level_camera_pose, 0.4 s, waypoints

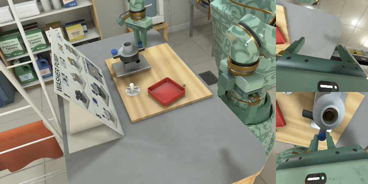R -47 534 934, 0 100 1, -75 -1 66, 25. L 209 489 474, 0 100 0, 31 0 -95, 110. Base. Camera 658, -8 66 75, 99 11 0
R488634484500600501425499566025 L552622368500600500531500405110 B500500500

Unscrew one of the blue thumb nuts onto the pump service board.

R488634483501600500401501486000
